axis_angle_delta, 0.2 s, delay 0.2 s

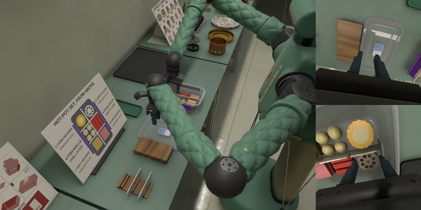R 651 -30 853, 0 0 -100, 99 -13 0, 55. L 652 326 961, 0 -1 -100, -14 -99 0, 30. Base. Camera 408 1195 1863, 19 -72 -67, -97 -26 0

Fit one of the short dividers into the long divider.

right position: 0.0 0.0 5.6; rotation: -0.05 0.04 -1.00 0.5
left position: 0.2 3.2 -0.5; rotation: 0.03 0.02 -1.00 10.8; gripper: 2.7
base: 0.0 0.0 0.0
